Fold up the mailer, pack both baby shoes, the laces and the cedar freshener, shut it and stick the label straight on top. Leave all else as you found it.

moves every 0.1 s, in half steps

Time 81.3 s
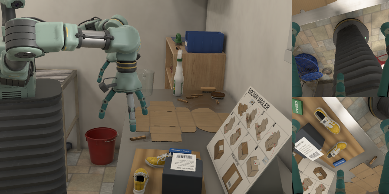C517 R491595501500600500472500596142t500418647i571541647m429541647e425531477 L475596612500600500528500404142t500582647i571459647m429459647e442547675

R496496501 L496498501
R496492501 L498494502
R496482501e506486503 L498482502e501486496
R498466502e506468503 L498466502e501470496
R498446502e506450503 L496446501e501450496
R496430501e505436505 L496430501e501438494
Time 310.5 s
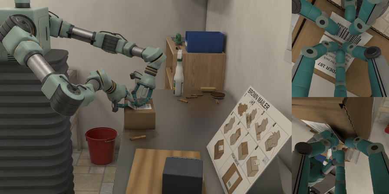C517 R487625631549561562422498563020t500482647i515509647m485509647e439590527 L498630636467591477414480547004t500512647i511494646m495498643e461567691

Lm490493506
Li499499502m489492507
Lt500499500m488492507
Lm487491508
Lm486490508
L491522505m485488508
Li500498501m484487508
Li500497501m483486508
Lm482485509
Li501497502m480485509
Lm479484509
R502498500 Lm478483509
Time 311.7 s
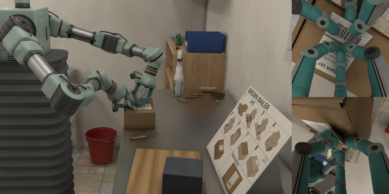C517 R487625631549561562422498563020t500482647i515509647m485509647e439589527 L498629636467591477414481547003t500512647i510495646m495498644e461567691

Li501497502m477482509
Lm476481510
R500500502 Li501497502m475481510
R496500501 Lm474480510
R492500501 Lm473479510
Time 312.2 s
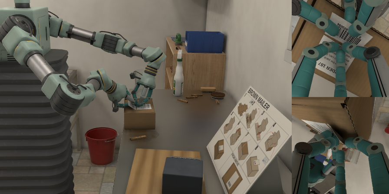C517 R487625631549561562422498563020t500482647i515509647m485509647e439589527 L498629636467591477414481547004t500512647i510494647m494498644e461567691

R488498500 Li502496502m472478510
R488498500 Li502496501m471478509
R490498501 Lm470477509
Li503497501m469476509
Lm468476510
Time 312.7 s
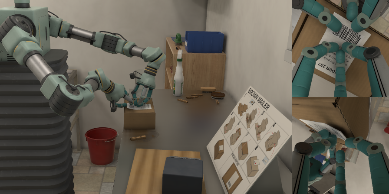C517 R485625631549561562422498563020t500482647i515509647m485509647e439590527 L498629636467591477414481547004t500512647i510494646m494497644e461567690

Li503497502m467476510
Lm466475510
Lm465474510
Lm464474510
Li503498502
Lm463474510
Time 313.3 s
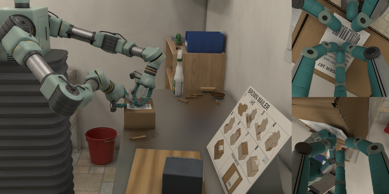C517 R485625631549561562422498563020t500482647i515509647m485509647e439590527 L498629636467591477414481547005t500512647i510493646m494496644e461567690

Li503498502
Lm462473510
hold
Li503499502
Lm461473510
hold
R496498499 Lm460472509
R484490496
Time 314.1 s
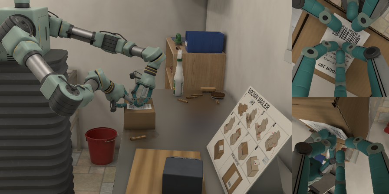C517 R485625631549561562422498563020t500482647i515509647m485509647e439590527 L498629636467591477414481547006t500512647i512494648m494496644e461567690

R468476483 L495514503i501499501
R450452458 L495484503i501499500m460472509
R440432428 L493458503i500500499m460472509
R440424400 L485448504i498501499
R448428385 L468458499i498501499m470480504
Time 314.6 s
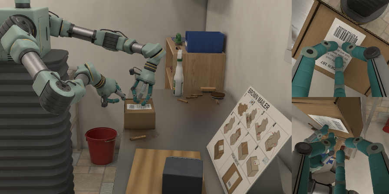C517 R476615619549561562423498563020t500482647i515509647m485509647e433584517 L497624636466591478414480547026t500512647i512493647m469478653e461564692

R463438383 L440482493m482489501
R477450394 L427502489m495498500
R489462413 L439520491m508506500
R495474439 L460536496m516512500
R499484464 L480544499m521515498
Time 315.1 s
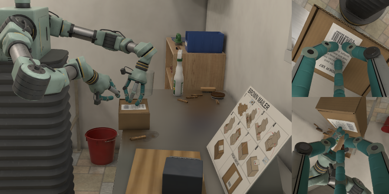C517 R472607601549561562422498563020t500482647i515509647m485509647e420567499 L488624634468592478414481547024t500512647i511494647m471478652e460565700

L490550501m518515496
L494550501m513513496
L494544501m507509497
L492532501m501504500
Lm495500503
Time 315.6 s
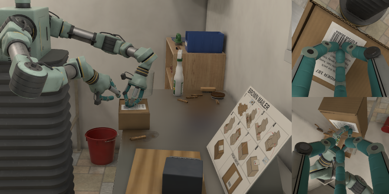C517 R473607599549561562422498563020t500482647i515509647m485509647e418565498 L488630634467591477414480547004t500512646i511494646m495497643e459569699

Lm494499504
L491522503t500501500m492498504
Lm491497505
Lt500501501m490496506
Lm488495506
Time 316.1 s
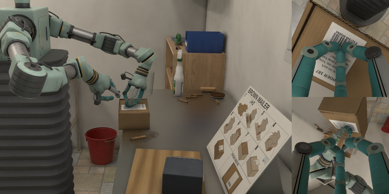C517 R473607599549561562422498563020t500482647i515509647m485509647e418565498 L488630634466591477414480547003t500512646i511495646m496498643e459569698

Li499498501m487494506
Lm486493507
Lt500501501i499498501m485492507
R497498504 L491522503m483491508
Li500497502m482490508
Lm481489508
Lm480488509
Lm479487509
Li501496502m478487509
Rt500499500i502500500m498501500 L491522505m477486509
R488526514500502502500t500490500i509505500m491505500 L493498505m476485509
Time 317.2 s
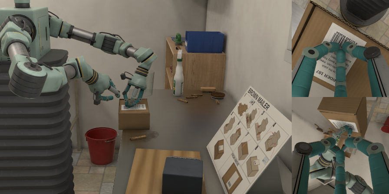C517 R472607599549561562422498563021t500481647i516510647m484509647e418565498 L487630633467591477414481547003t500512647i509495646m494498644e459569698

R471564534501502506500t500482500i516509500m484509500 L493466505m475484509
R460594555500506512500t500483500i516509500m484509500 L493440503i502496501m474484509
R457602568498512514500t500489500i511506500 L497424506i501500500m477486508
R457594583496520516500 L497436504t500500499i500502499
R458586593494526515500 Lm511506497
